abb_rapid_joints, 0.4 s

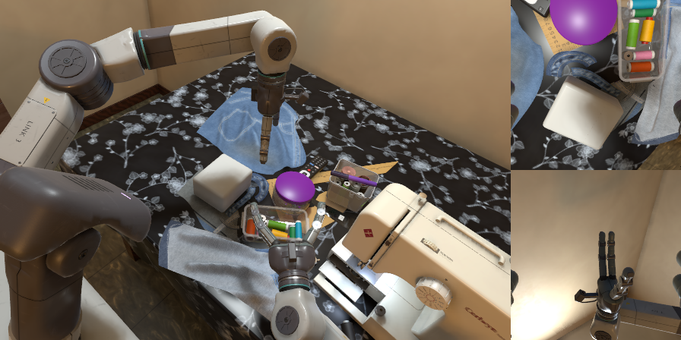R joints 120 61 -123 132 -51 -41 32, 600 -44 194, 76 65 8, -63 76 -17, 126, tips 0 -75 146, 12 74 147, -12 74 147. L joints 141 23 -110 59 -58 94 -115, 705 103 248, 0 -10 -99, -86 -50 6, 126, tips 0 75 145, 12 -74 147, -12 -74 147. Torso joints 87. Camera 190 -212 770, 57 37 -73, 63 -77 10
T_ROB_R: MoveAbsJ [120.3,61.2,-123.5,131.8,-51.5,-40.7,32.0], vmax, fine, tool0;
T_ROB_R: g_MoveTo 126.1;
T_ROB_R: Set_thumb [0.0,-74.9,145.6];
T_ROB_R: Set_index [11.5,73.7,146.7];
T_ROB_R: Set_middle [-11.5,73.7,146.7];
T_ROB_L: MoveAbsJ [140.9,22.6,-109.9,59.3,-57.7,94.5,-115.4], vmax, fine, tool0;
T_ROB_L: g_MoveTo 126.1;
T_ROB_L: Set_thumb [0.0,75.1,145.4];
T_ROB_L: Set_index [11.5,-74.1,146.5];
T_ROB_L: Set_middle [-11.5,-74.1,146.5];
Set_torso [87.3];

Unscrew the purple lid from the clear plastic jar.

T_ROB_R: MoveAbsJ [120.3,61.2,-123.4,131.9,-51.4,-40.7,31.9], vmax, fine, tool0;
T_ROB_R: Set_index [11.5,73.6,146.8];
T_ROB_R: Set_middle [-11.5,73.6,146.8];
T_ROB_L: MoveAbsJ [130.8,9.9,-108.7,42.7,-58.5,91.4,-139.7], vmax, fine, tool0;
